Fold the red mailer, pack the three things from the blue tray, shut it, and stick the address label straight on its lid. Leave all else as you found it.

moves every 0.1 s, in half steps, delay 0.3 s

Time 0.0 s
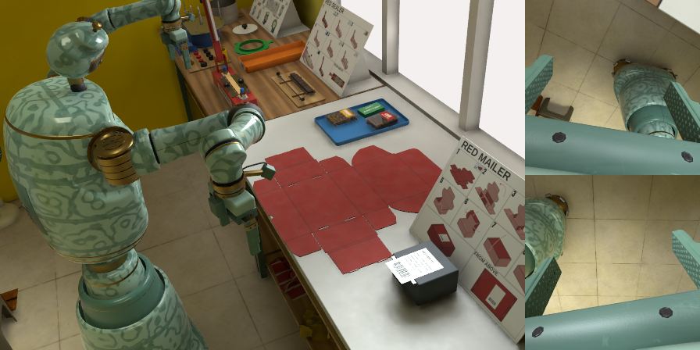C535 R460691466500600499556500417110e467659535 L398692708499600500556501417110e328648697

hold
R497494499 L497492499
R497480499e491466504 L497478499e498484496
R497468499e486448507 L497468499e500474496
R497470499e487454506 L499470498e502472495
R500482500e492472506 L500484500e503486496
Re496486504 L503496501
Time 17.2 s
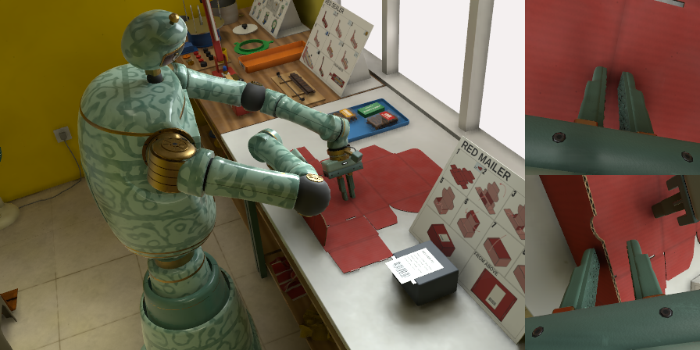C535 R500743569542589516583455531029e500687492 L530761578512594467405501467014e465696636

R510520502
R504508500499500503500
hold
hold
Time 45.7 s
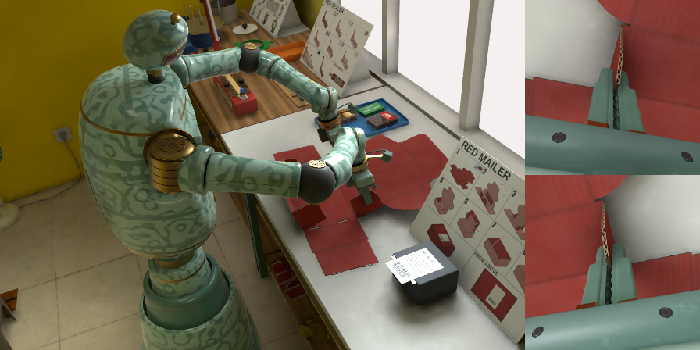C535 R539749557521598505522500403002e503675488 L528748617521598504521500402002e463671658

R481496498505498470500 L479494502508500471500
R482496500505498470500 L480494501508498471500
R482498500507498470500 L480498501507498470500
R484498499506498472500 L480496501506498472512
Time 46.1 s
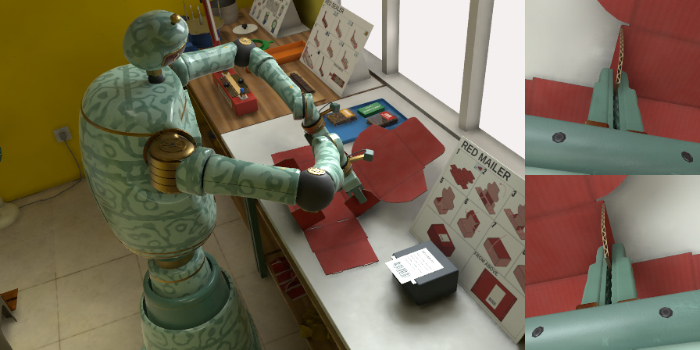C535 R535747557544589511524500403002e501676482 L523746617545589510522500402002e458670665

R488500499503500483500 L487498500503498483500
R495500498501500493500
L499500498
R500500500 L499498498500500504500
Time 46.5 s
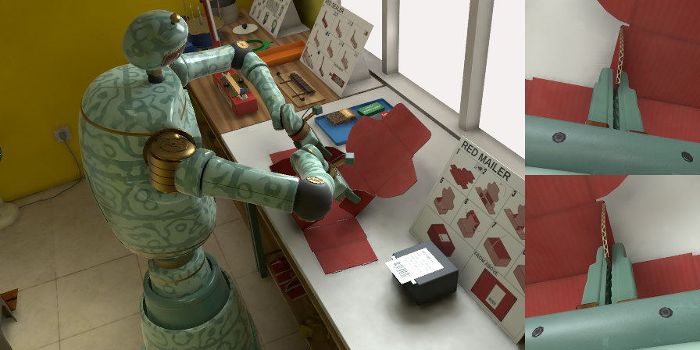C535 R531747557561578516525500403002e500680480 L519745617562577515523500403014e455674668

L500500500496502524500
L500500500491502545500
L500500500488500555500
L500498500487500558500
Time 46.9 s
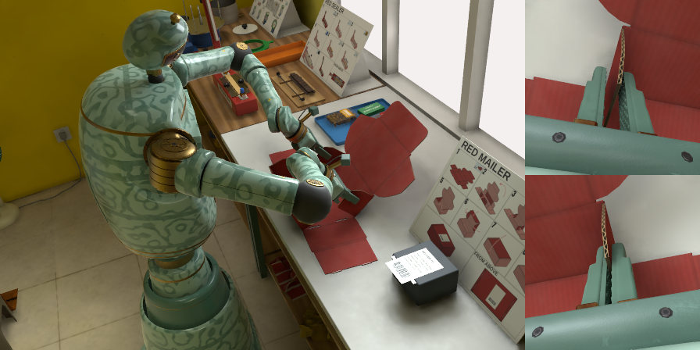C535 R531747556562577516525500403002e500681479 L519746617559579514523500403014e455673668

L499498498488500557500
L499498498488500555500
L499500498486500556500
L499498498487500554486
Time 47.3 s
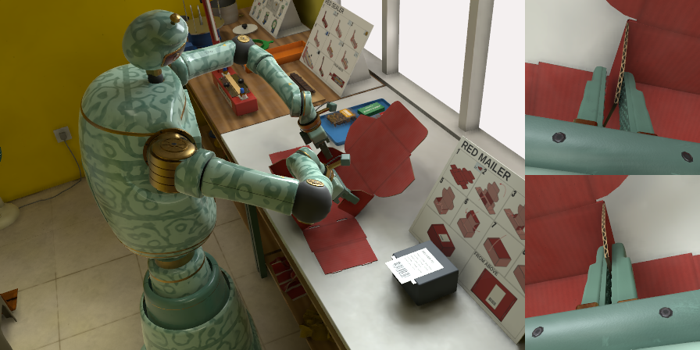C535 R531747557562577516525500403002e500681479 L519746618522597506523501403014e461667662

L498498496492500533500
hold
L496500502
hold
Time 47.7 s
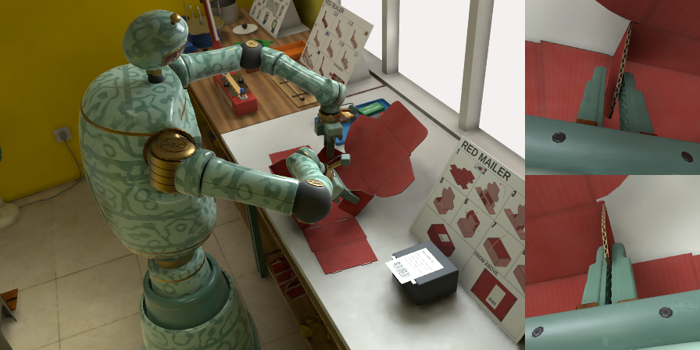C535 R531747557561577516525500403002e500680479 L519745617483598496523500403003e467670651

hold
R500498500501500497528
hold
hold
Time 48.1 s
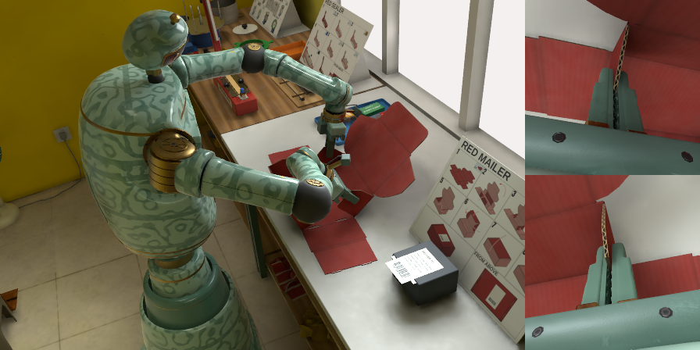C535 R531747557561577516525500403002e500680479 L519745617482598495523500403002e467670651

hold
R495500498500500500514 L497500499502500495500
R475504495499500503500 L492500497504500482500
R452508493498502505500e499502498 L485500496507500470500
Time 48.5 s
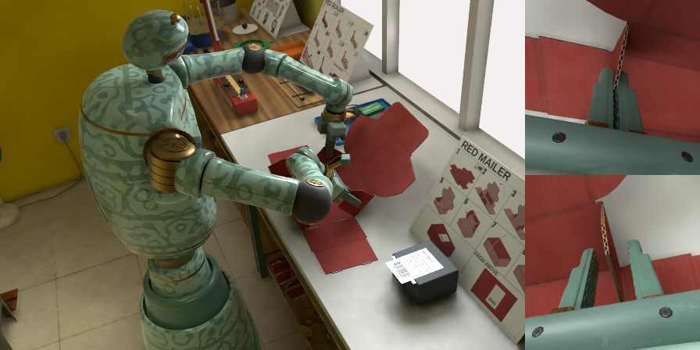C535 R531747557562577516525500403030e500681479 L519745617481598495523500403002e467670650

R439510490497502508500 L478500496507500465500
R436514488497500508500 L478502496507500465500
R439516486498500510500 L479504495507500465500
R445516488498500510500 L479506495508502467500
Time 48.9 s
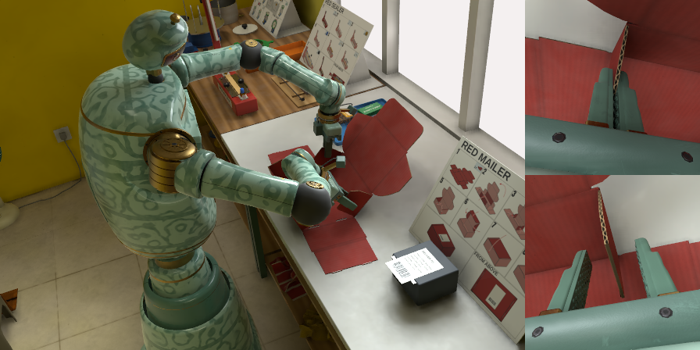C535 R524748555560579515525500403044e499681479 L517745617496600500524500403002e463667659

R457516490 L478508496508500467500
R472518494e497510504 L478510496508500467500
R487518497 L480512496508500467500e490512512
R497518499 L480514496506500468500e491518509
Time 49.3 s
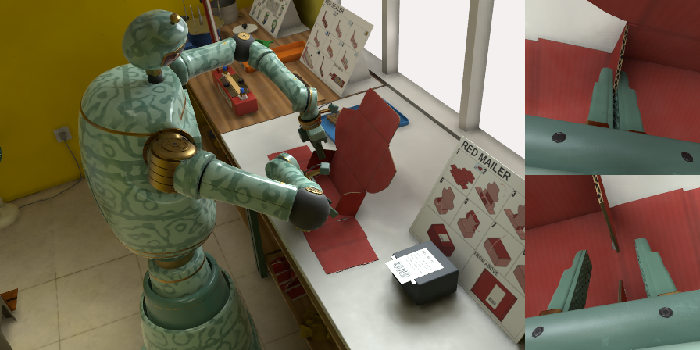C535 R512751552555582514525501403044e498684477 L513746616520598505523500403002e459665665

R509514500 L482516496506500468500
R519514502 L485516496505500470500
R526514503 L490514498503500483500
R526516503499500498486 L497508499
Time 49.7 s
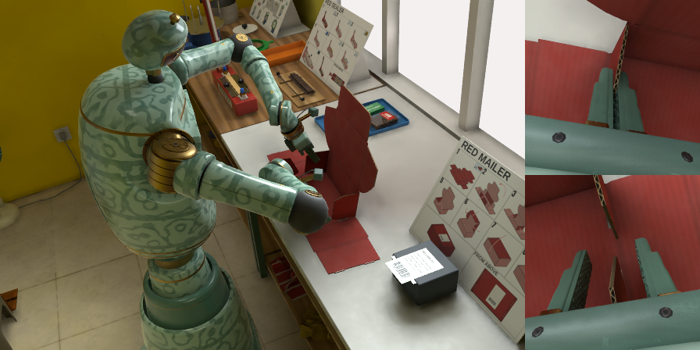C535 R509754552554583514525501403044e498686478 L508748615549586512523500403002e456670668

R525516501
R525516501
R515514499502498495470
hold
